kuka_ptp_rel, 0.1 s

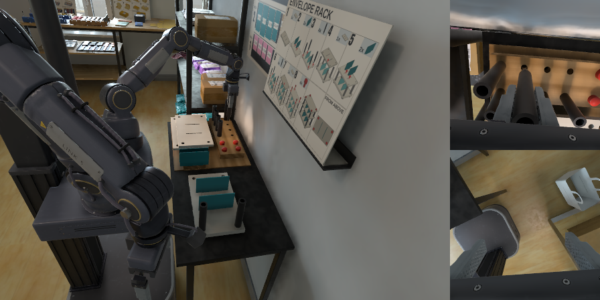R joints 16 -11 -31 121 -23 56 -17, 209 -450 242, 0 0 -100, -33 -95 0, 110. L joints 25 48 3 56 -22 69 -16, 569 463 163, 0 0 -100, 1 -100 0, 24. Torso joints 518. Base. Camera 250 -751 772, 21 78 -59, 98 -19 9

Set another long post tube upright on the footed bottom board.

L: PTP_REL {A1 -1.48, A2 -2.47, A3 -0.01, A4 1.67, A5 0.06, A6 1.25, A7 1.18}
L: GRIP(0.0)
